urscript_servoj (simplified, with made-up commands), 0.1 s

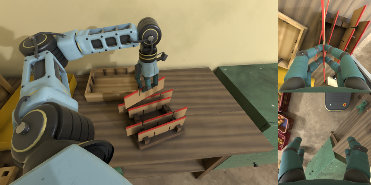R joints 142 51 -117 105 -57 97 139, 416 -225 1122, 0 0 -100, 0 100 0, 112, tips 19 -66 131, 19 66 131, -19 66 131, -19 -66 131. L joints 115 82 -105 119 -82 97 -59, 392 347 988, 0 0 -100, -10 -99 0, 0, tips 19 4 130, 19 -8 131, -19 -8 131, -19 5 130. Torso joints 658. Head 49 45. Camera 106 62 1361, 46 53 -71, 75 -66 0
right: servoj([2.4773, 0.8966, -2.0415, 1.8397, -0.9881, 1.6995, 2.4189])
right: rq_move(0)
right: set_thumb([0.019, -0.066, 0.131])
right: set_index([0.019, 0.066, 0.131])
right: set_middle([-0.019, 0.066, 0.131])
right: set_ring([-0.019, -0.066, 0.131])
left: servoj([2.0139, 1.4371, -1.8336, 2.0765, -1.4367, 1.6921, -1.0335])
left: rq_move(255)
left: set_thumb([0.019, 0.004, 0.130])
left: set_index([0.019, -0.008, 0.131])
left: set_middle([-0.019, -0.008, 0.131])
left: set_ring([-0.019, 0.005, 0.130])
set_torso([0.658])
set_head([0.8550, 0.7854])

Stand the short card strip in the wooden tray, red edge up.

left: servoj([2.0039, 1.5304, -1.8158, 1.9585, -1.4952, 1.7414, -1.0157])
left: set_thumb([0.019, -0.019, 0.115])
left: set_index([0.019, 0.026, 0.106])
left: set_middle([-0.019, 0.027, 0.106])
left: set_ring([-0.019, -0.025, 0.107])
